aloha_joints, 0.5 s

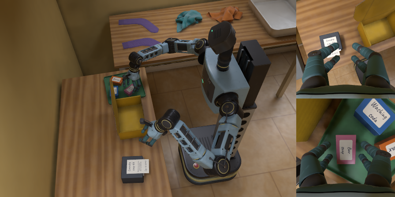R joints 47 50 -42 100 -114 86 -93, 540 -239 40, 26 21 -94, 62 -79 0, 70, tips 19 -43 131, 19 43 131, -19 43 131, -19 -43 131. L joints 58 60 -25 116 -103 100 -69, 500 271 247, 50 -19 -85, -36 -93 0, 30, tips 19 23 131, 19 -23 131, -19 -23 131, -19 23 131. Torso joints 609. Base. Camera 521 911 1346, -5 -62 -78, -99 14 -5
[1.014, 1.048, -0.435, 2.031, -1.793, 1.737, -1.211, 0.27, 0.019, 0.023, 0.131, 0.019, -0.023, 0.131, -0.019, -0.023, 0.131, -0.019, 0.023, 0.131, 0.812, 0.871, -0.730, 1.741, -1.982, 1.498, -1.625, 0.62, 0.019, -0.043, 0.131, 0.019, 0.043, 0.131, -0.019, 0.043, 0.131, -0.019, -0.043, 0.131, 0.609, 0.000, 0.000, 0.000]

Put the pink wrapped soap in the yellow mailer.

[1.013, 1.049, -0.435, 2.031, -1.793, 1.737, -1.211, 0.27, 0.019, 0.023, 0.131, 0.019, -0.023, 0.132, -0.019, -0.023, 0.132, -0.019, 0.023, 0.132, 0.793, 0.864, -0.745, 1.729, -2.004, 1.464, -1.631, 0.61, 0.019, -0.040, 0.131, 0.019, 0.041, 0.131, -0.019, 0.041, 0.131, -0.019, -0.041, 0.131, 0.609, 0.000, 0.000, 0.000]
